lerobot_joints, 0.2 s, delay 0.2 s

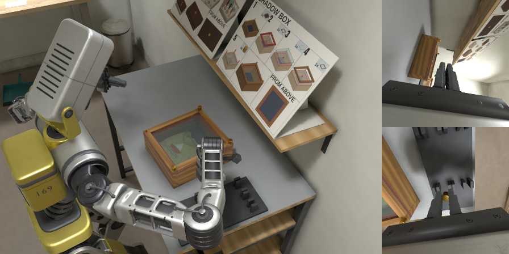R joints 110 59 -113 116 -84 80 -119, 394 -251 934, 0 0 -100, -12 -99 0, 15. L joints -28 46 34 101 -43 65 7, 381 371 964, 64 -77 -4, 2 -3 100, 4. Torso joints 387. Base. Camera -44 -795 1945, 39 58 -72, 83 -55 0
{"right_j1.pos": 109.9, "right_j2.pos": 59.3, "right_j3.pos": -113.5, "right_j4.pos": 116.1, "right_j5.pos": -83.9, "right_j6.pos": 80.0, "right_j7.pos": -119.2, "right_grip.pos": 13, "left_j1.pos": -27.5, "left_j2.pos": 45.9, "left_j3.pos": 34.3, "left_j4.pos": 101.2, "left_j5.pos": -42.7, "left_j6.pos": 64.6, "left_j7.pos": 7.3, "left_grip.pos": 3, "t1.pos": 386.5, "forward.pos": 0.0, "left.pos": 0.0, "turn_left.pos": 0.0}

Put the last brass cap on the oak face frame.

{"right_j1.pos": 109.0, "right_j2.pos": 46.6, "right_j3.pos": -109.6, "right_j4.pos": 116.2, "right_j5.pos": -80.8, "right_j6.pos": 79.4, "right_j7.pos": -109.1, "right_grip.pos": 0, "left_j1.pos": -27.5, "left_j2.pos": 45.8, "left_j3.pos": 34.2, "left_j4.pos": 101.0, "left_j5.pos": -42.7, "left_j6.pos": 64.7, "left_j7.pos": 7.1, "left_grip.pos": 6, "t1.pos": 388.0, "forward.pos": 0.1, "left.pos": 0.0, "turn_left.pos": 0.0}
